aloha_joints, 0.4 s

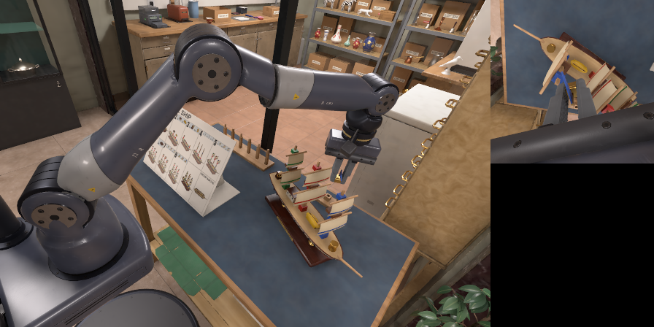R joints 31 53 42 1 85 -61, 578 -311 1088, 0 2 -100, -50 87 2, 15. Torso joints 576. Base. Camera 35 -470 1506, 59 52 -62, 70 -71 8
[0.547, 0.927, 0.739, 0.016, 1.483, -1.068, 0.13, 0.576, 0.000, 0.000, 0.000]

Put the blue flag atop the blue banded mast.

[0.547, 1.009, 0.601, 0.029, 1.541, -1.624, 0.00, 0.576, 0.000, 0.000, 0.000]
